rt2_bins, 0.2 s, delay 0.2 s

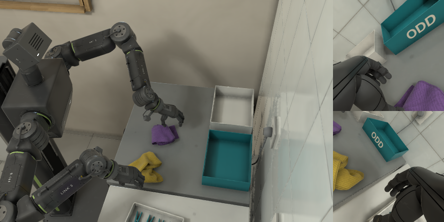R 419 -322 132, 0 0 -100, 99 15 0, 44, tips 12 11 104, 18 67 105, 3 68 106, -10 68 102, -23 70 92. L 563 -14 71, 5 0 -100, -100 -3 -5, 53, tips 12 -6 104, 18 -72 105, 3 -72 105, -11 -73 102, -23 -75 92. Base. Camera 617 -899 1160, -5 66 -75, 100 1 -6

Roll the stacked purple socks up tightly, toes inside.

0 128 128 128 128 128 128 115 128 128 128 128 128 128 128 128 128 128 128 128 128 128 128 112 124 124 129 117 131 95 128 127 128 128 128 128 128 129 128 128 129 128 128 129 128 128 128 128
